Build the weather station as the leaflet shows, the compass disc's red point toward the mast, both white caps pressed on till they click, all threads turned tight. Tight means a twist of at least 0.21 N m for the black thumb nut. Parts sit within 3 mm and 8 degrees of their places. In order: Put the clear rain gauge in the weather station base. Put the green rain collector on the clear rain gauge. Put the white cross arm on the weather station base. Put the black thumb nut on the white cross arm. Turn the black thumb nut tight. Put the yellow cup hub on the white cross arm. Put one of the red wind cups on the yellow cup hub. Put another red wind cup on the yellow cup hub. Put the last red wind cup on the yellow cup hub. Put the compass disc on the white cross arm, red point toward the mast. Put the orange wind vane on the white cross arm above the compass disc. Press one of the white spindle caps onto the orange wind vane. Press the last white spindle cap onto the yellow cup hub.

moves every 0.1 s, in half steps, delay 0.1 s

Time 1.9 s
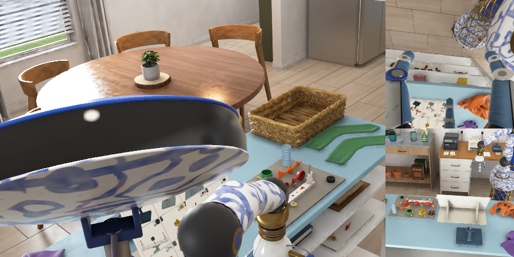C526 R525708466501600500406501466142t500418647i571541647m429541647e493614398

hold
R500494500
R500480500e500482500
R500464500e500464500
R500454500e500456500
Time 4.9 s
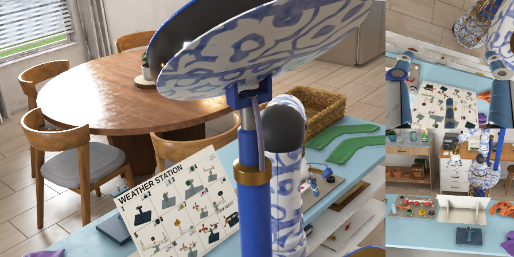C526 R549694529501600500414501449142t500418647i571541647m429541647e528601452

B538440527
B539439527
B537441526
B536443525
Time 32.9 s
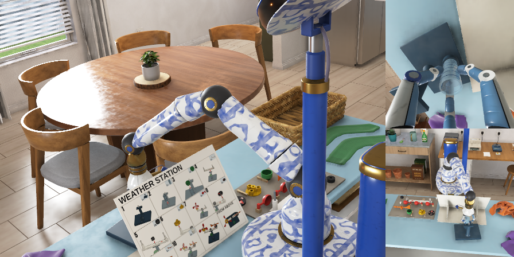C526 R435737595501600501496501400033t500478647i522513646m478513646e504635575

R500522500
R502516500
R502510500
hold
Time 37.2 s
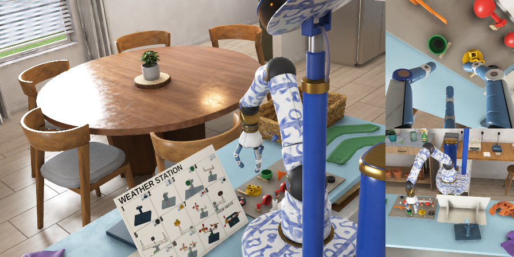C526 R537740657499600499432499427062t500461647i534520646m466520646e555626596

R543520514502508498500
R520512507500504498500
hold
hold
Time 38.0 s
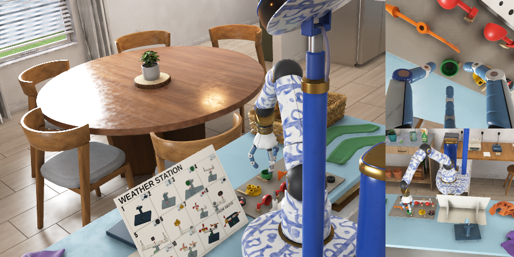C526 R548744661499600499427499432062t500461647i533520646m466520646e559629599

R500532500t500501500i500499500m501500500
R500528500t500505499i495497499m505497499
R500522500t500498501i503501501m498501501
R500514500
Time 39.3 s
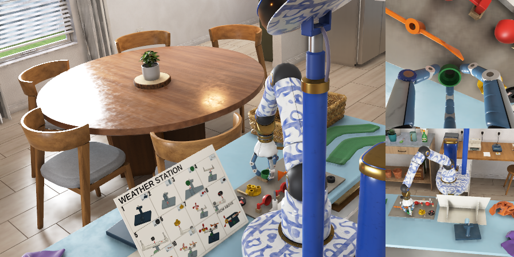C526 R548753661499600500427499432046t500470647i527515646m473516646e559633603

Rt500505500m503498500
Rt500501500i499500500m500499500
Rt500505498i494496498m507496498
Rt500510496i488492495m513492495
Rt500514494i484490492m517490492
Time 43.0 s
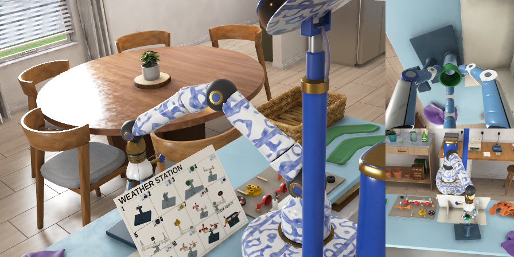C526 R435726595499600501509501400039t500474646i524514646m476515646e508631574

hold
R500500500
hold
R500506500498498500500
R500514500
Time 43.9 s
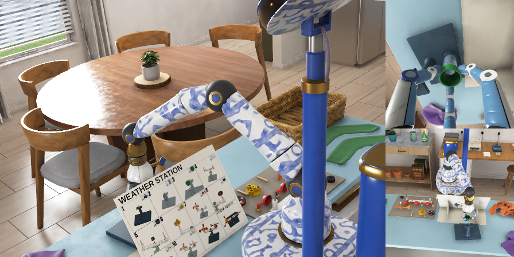C526 R435729595498600499509500400039t500474646i524514646m476515646e508632575

hold
hold
hold
R500508500
R500514500500500498500
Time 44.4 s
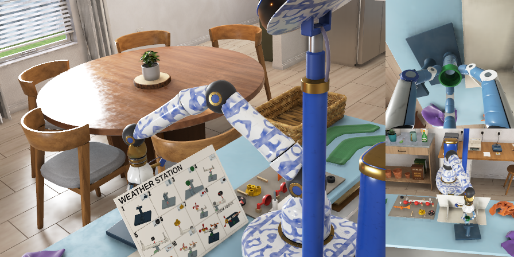C526 R435730595498600499509500400039t500474646i524514646m476515646e507632575

R500510500
R500504500
hold
hold
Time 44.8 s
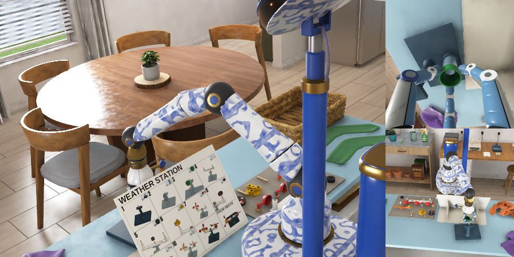C526 R435732595499600499509499400039t500474646i524514646m476515646e506633576

Rt500509497i488494496m511491495
Rt500503499i496498499m504497499
Rt500499500i501500500m499500500
Rt500499500i501501500m499501500
Rt500498500i502501500m499501500
Rt500498500i502501500m498501500
Rt500496500i504502500m497502500
Rt500496500i502501500
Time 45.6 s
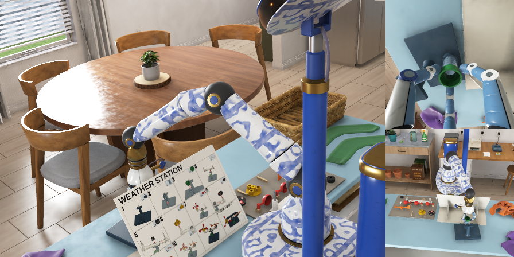C526 R435732595499600499509499400044t500471646i526515646m474516646e506633576

Ri502501500m498501500
Rt500498500
Rm499500500
Rt500499500
hold
Ri501501500
hold
R500496500t500498500i502501500m498501500
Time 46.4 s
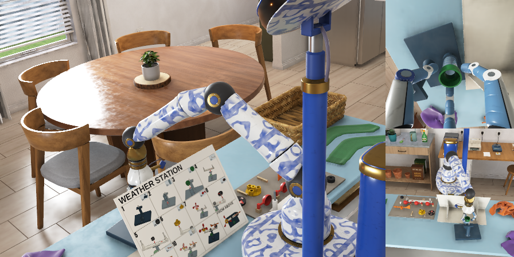C526 R435732595499600499509499400052t500466646i529517646m470517646e506633576

R500478500
R502456500500502500500
R508434506500516500500
R515418517500530500500
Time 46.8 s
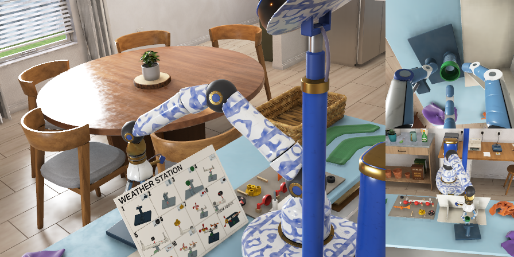C526 R436725595499600500507500400056t500464647i531518646m469518646e508631575

R538416538500542500500
R561430561498548500500
R576456578498548500500
R584480587498548498500e538482510
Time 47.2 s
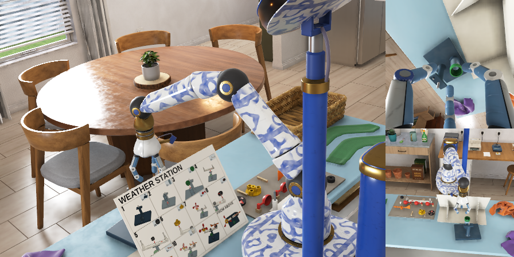C526 R443710604498600500479499402056t500464647i531518646m469518646e516623573

R585498589498548498500
R586510587500548498500
R587516589500550498500
R590516585500550498500
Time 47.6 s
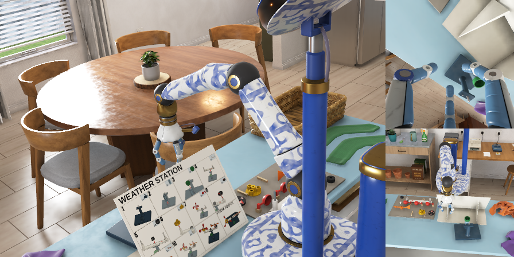C526 R462709623499600499445499416056t500464647i531518646m469518646e524620577

R596516577500548500500
R603518567500548500500
R611518552500550498500
R616518534500550498500
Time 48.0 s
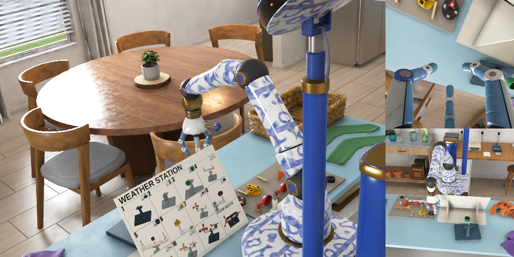C526 R486713642499600499416498447056t500464647i531518646m469518646e531620582

R622518512500548498500
R622516494500548498500
R619516478500548498500
R616516464500550500500
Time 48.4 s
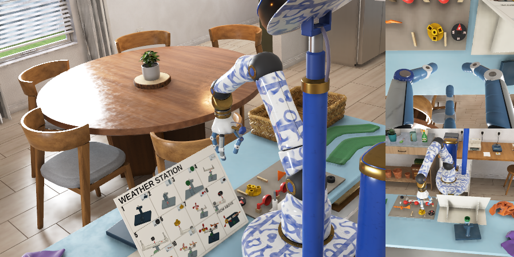C526 R512717644499600499402499481056t500464647i531518646m469518646e541616580

R616516456500550500500
R615516454498548498500
R611520454498548498500
R609530454498550498500
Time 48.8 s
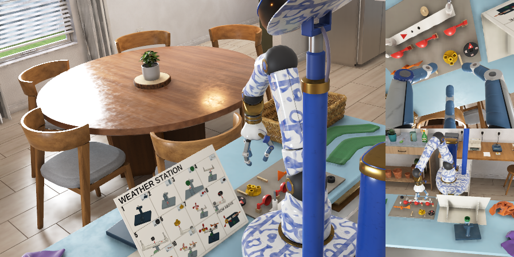C526 R538721635499600499402499519056t500464647i531518646m469518646e550609572

R604546455498548498500
R596562461498548498500
R574576472498546498500
R551586481500542498500
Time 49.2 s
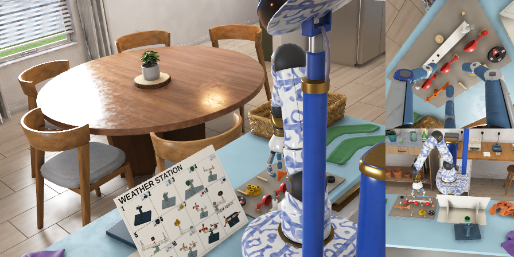C526 R560733626499600499416499554056t500464647i531518646m469518646e556609572

R527572489500532498500
R510550495500522498500
R502526498
R500508500
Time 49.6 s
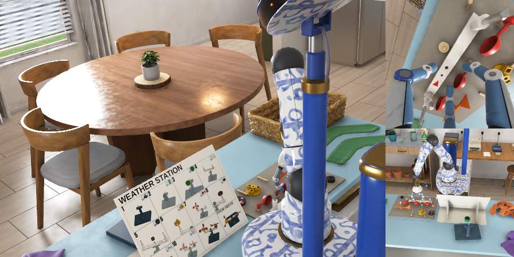C526 R565747624499600499429500571056t500464647i531518646m469518646e557614582

R500500500500500500500
hold
R500502500
R500514500502500498500
R502528500
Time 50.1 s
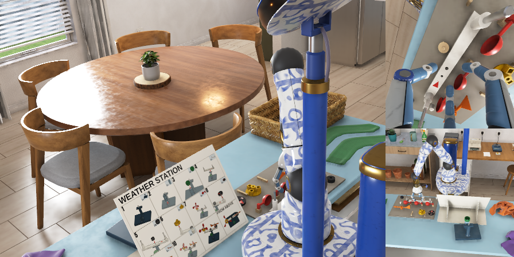C526 R565748624499600499429500571056t500464647i531518646m469518646e557615583

R500532500502500500500
R500528500
R500520498
R500516498
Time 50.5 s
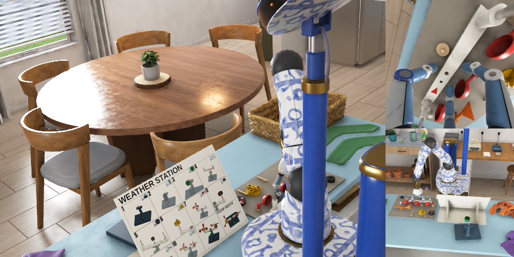C526 R565754624500600500430500571056t500464647i531518646m469518646e557618588

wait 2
R500502500
hold
Rt500503500i498499500m502499500
Rt500505500i496498500m503498500
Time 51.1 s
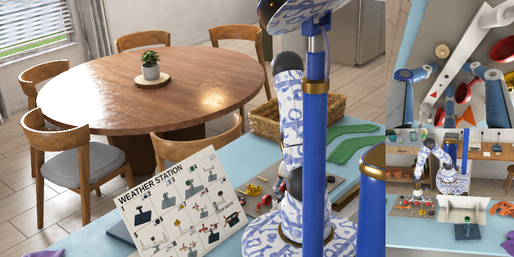C526 R565756624499600500430499571056t500464646i531518646m469518646e558619589

hold
Rt500505500m503498500
Rt500505500i496498500m503498500
Rt500505500m503498500
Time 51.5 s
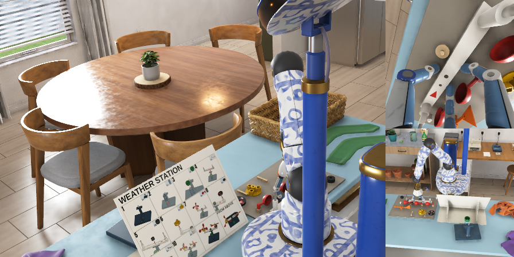C526 R565756624500600500430499571049t500469647i528516646m472517646e558619589

Rt500505500i497498500m503498500
Rt500505500i497498500m503498500
Rt500505500i497498500m503498500
Rt500501500i499499500m504498500
Ri501500500m504497500
Rt500500499m504497500
Rm504497500
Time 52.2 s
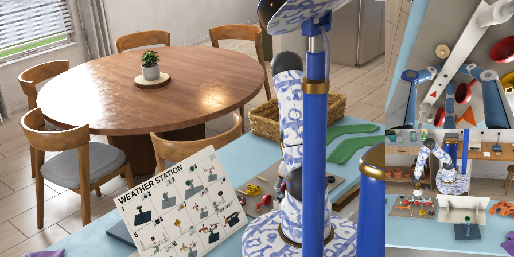C526 R565756624500600500430500571041t500472647i525515646m476514647e558619589

R500502500m505497500
hold
Rt500501500m505497500
Rm505496499
Rm506496499
Rt500501500m506496499
hold
Rm506496499
hold
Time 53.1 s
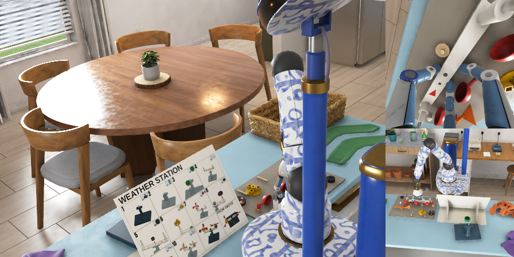C526 R565756624500600501430499571039t500471647i526515646m480512647e558619589

Rm506496499
Rm506496499
hold
Rm506496499
Rm506495499
Rm507495499
hold
Rm503497498
Rt500506498i495498499m507495496
Rt500509497i493496498m510493495
hold
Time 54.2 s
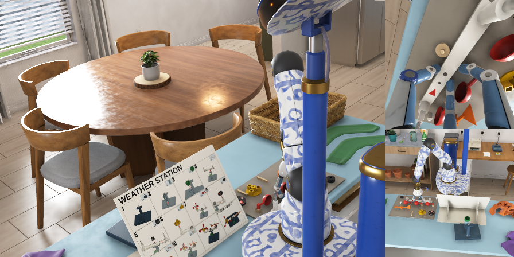C526 R565756624500600501430499571035t500471647i524514646m484511647e558619589

Rm508493496
Rt500507498
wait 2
R498488498m506492497
R498472498
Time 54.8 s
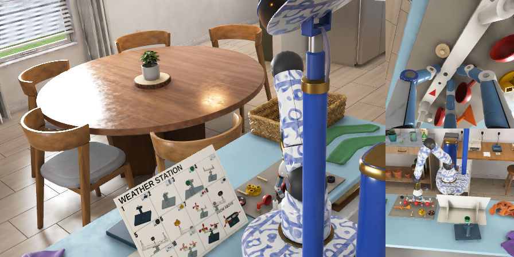C526 R565756624500600500430499571031t500472647i520512645m485511647e558619589

R500454500m507493496
R500436500
R500410500500498500500
R498390500
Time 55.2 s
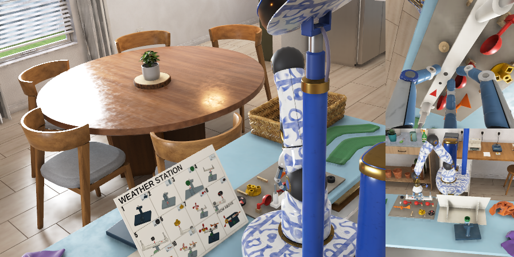C526 R565746624500600501430499571030t500471647i520512645m486512647e557614582

R498380500
R500376500498498500500
R500376500
R498378500498498500500
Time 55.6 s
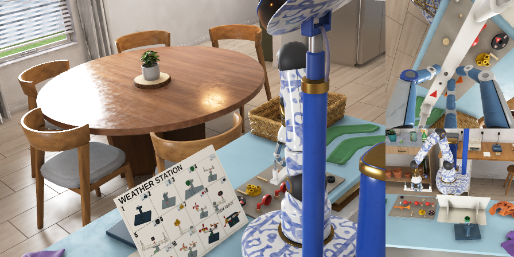C526 R565717624500600501428499570030t500472647i519511645m487512646e558605562

R490378499
R476380503498498500500
R452392505
R427408508498498500500
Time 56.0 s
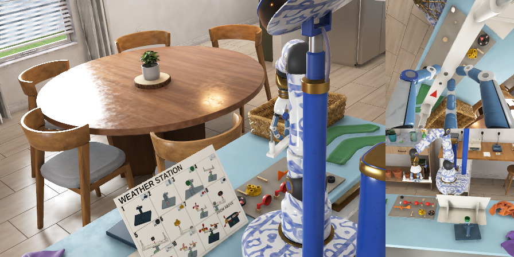C526 R562691624500600501427499569030t500472647i519511645m487512646e560601547

R403434511
R387464514498496500500
R379488516
R377504514
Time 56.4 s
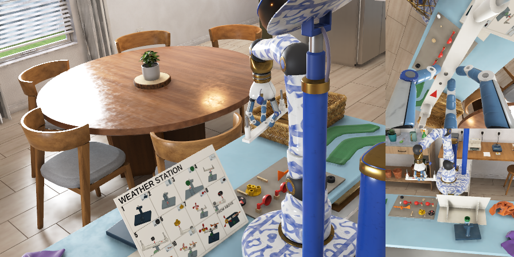C526 R540679626501600500426501567030t500472647i519511645m487512646e558601547

R377512512500498502500
R375514511
R375516507502498502500
R378516504
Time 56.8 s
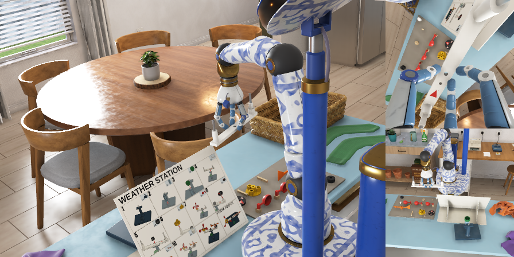C526 R513681628501600500425501567030t500472647i519511645m487512646e550604556

R376514497500498500500
R374516491500496500500
R377516486
R379514480502498502500
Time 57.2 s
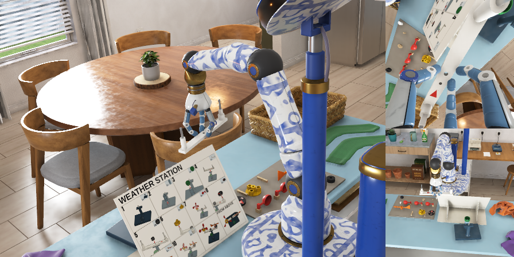C526 R486685627501600499424501565030t500472647i519511645m487512646e539608564

R379516476
R379516472502498502500
R380516468500496502500
R382516466
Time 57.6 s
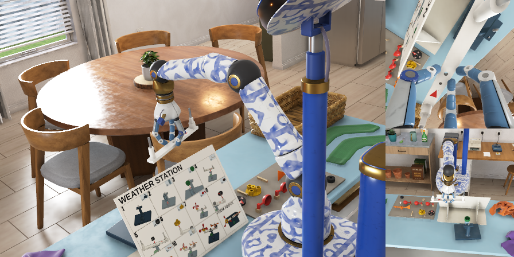C526 R459688621501600500423501564030t500472647i519511645m487512646e524616569

R384522466502498502500
R384530464
R392546466502496502500
R400564469
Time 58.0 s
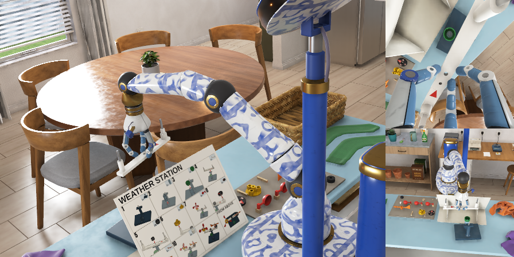C526 R434694613501600500423501563030t500472647i519511645m487512646e507630572

R421580476500498502500
R447588485500498502500
R472574495
R488552499
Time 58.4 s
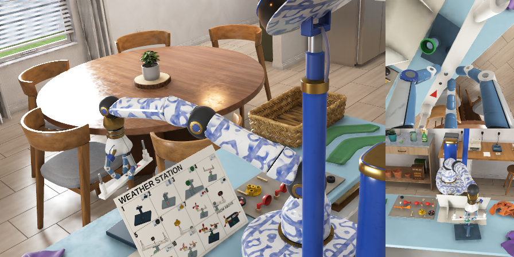C526 R420711608501600500422501562030t500472647i519511645m487512646e493649572

R498524500
R500508500
hold
hold
R502506504496504506500
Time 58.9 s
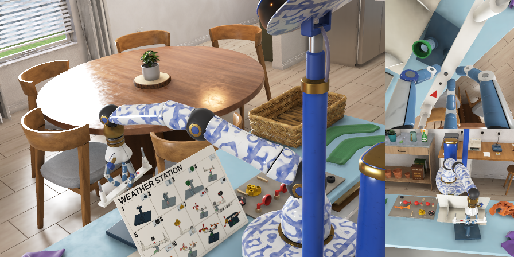C526 R419716608500600500422500562030t500472647i519511645m487512646e492651572

R504514506491510512500
R504512504491508510500
R502508502
R500508500500500500500
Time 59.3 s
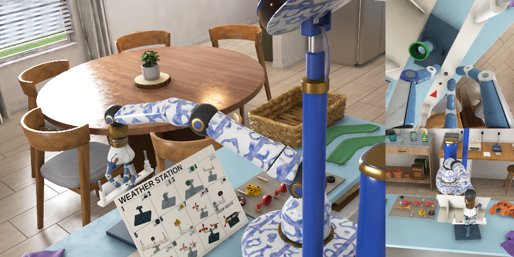C526 R419719608495600495425499566030t500472647i519511645m487512646e494648574

R502508500
R502504500
hold
hold
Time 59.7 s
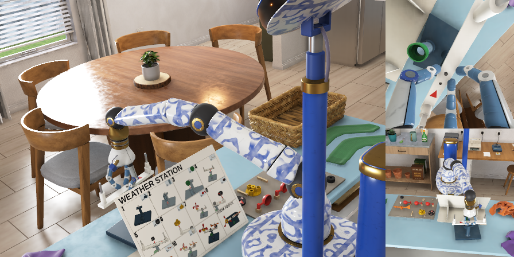C526 R419720608495600495425499566029t500472647i519511645m487512646e494648574

R500510500
R500522500500500502500
R500524502
R502516502
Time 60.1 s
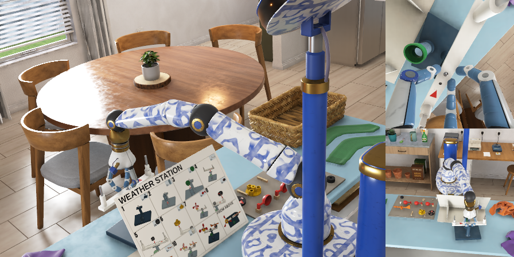C526 R419723608494600495425499566029t500472647i519511645m487512646e494649575

R500508500
R500502500
R500500500
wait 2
Rt500504498i502501500m500496498
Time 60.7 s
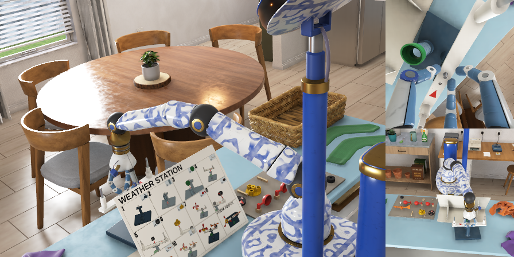C526 R419725608494600495425499566029t500471647i519511645m488511646e494649575

Rt500499499i507504501m491502500
Rt500496500i510506502m485505501
Rt500495500m484505501
hold
Rt500498500m495502500
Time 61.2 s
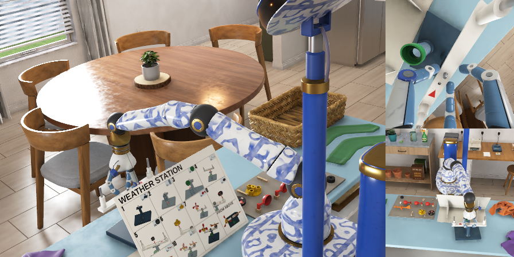C526 R419725608494600495425499566045t500468647i527516646m475515647e494649575

hold
hold
hold
R500490500t500499500i502501500m499501500
R500478500
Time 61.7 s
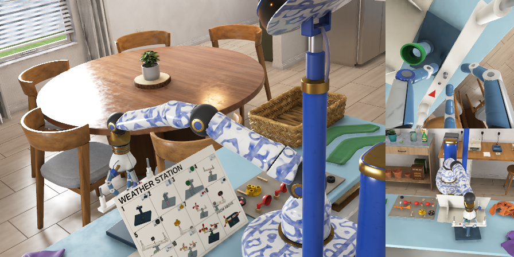C526 R419725608494600495425499566052t500466647i529517646m471517647e494649575

R502464500
R502452500
R504434500500498500500
R508418504500496500500
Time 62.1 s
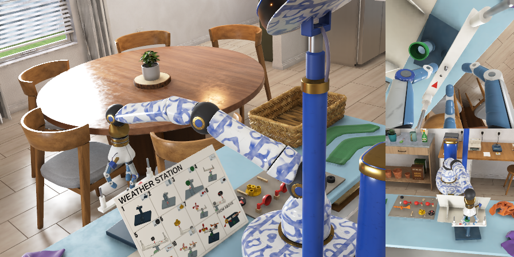C526 R419716608494600495424499565054t500465647i530518646m470518647e495647574

R525406513500494498500
R545404524500494498500
R570426536500494498500
R592454547500494498500
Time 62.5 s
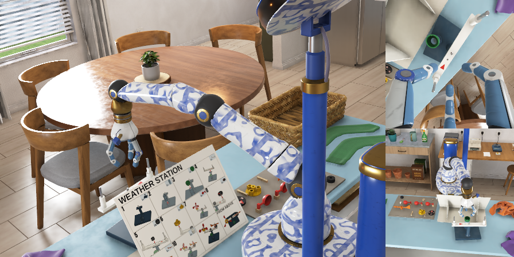C526 R426696613494600496422498562054t500465647i531518646m470518647e499642575

R603486555
R605510558498496498500
R603524555500494498500
R603530555500494498500
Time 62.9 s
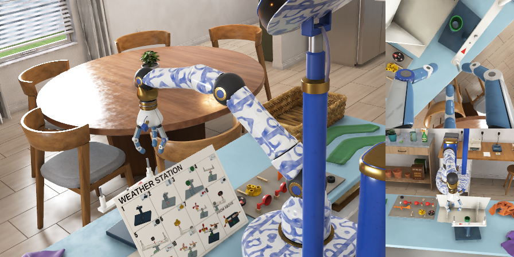C526 R448695625495600495419499559054t500465647i531518646m470518647e514628577

R605532556500494498500
R601532555500494498500
R601534553500494498500
R601532553502494498500
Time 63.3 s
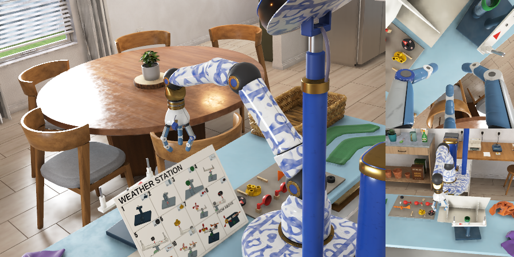C526 R471702637496600496416499555054t500465647i531518646m470518647e525622580

R605534552502494498500
R608534548500494498500
R608534542500494498500
R608532536502494500500
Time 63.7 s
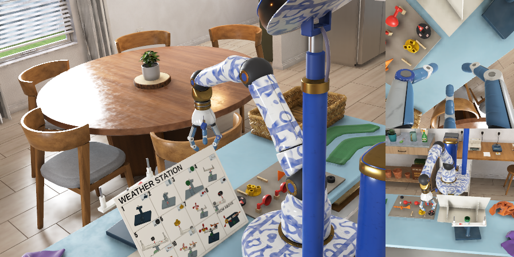C526 R494710648497600496414499551054t500465647i531518646m470518647e535620584

R611532526502494500500
R615534518502496498500
R616534512502496498500
R614534506500494498500
